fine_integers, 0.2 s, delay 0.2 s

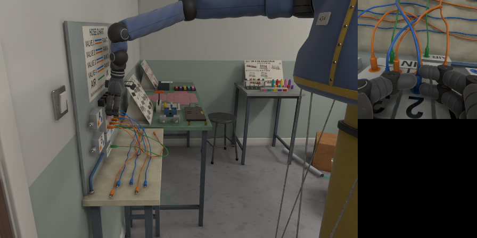R 875 -474 223, 14 -10 -99, 19 98 -8, 3, tips 0 -13 159, 15 11 161, -15 14 161. Base. Camera 870 772 606, -22 -92 -32, -97 23 1
87454,-47372,22259,2835,29792,-1349,271,0,-1255,15907,1517,1127,16150,-1517,1406,16144,0,0,0

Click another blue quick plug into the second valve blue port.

87281,-47311,22303,2843,29809,-1349,1060,0,-1822,15900,1517,1680,16036,-1517,1702,16043,-11,2,2
